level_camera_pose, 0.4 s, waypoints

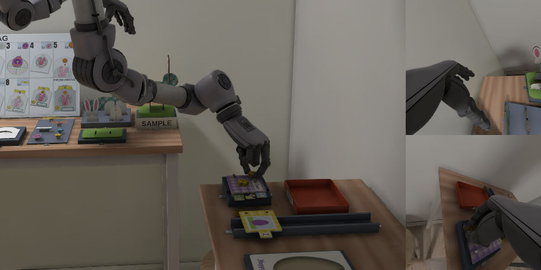R 123 559 1444, 0 100 0, 82 0 -58, 13, tips 16 32 124, 22 60 125, 5 61 125, -11 40 64, -27 38 58. L -286 327 2130, 0 100 0, -73 0 -68, 96, tips 15 12 123, 26 -105 124, 5 -106 125, -16 -106 122, -40 -102 103. Base. Camera 609, 0 31 95, 100 0 0
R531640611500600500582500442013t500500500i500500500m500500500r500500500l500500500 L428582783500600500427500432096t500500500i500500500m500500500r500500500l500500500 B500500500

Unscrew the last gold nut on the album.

R530640611500600500596500528000t501512496i499493498m500495498r500500496l500500496
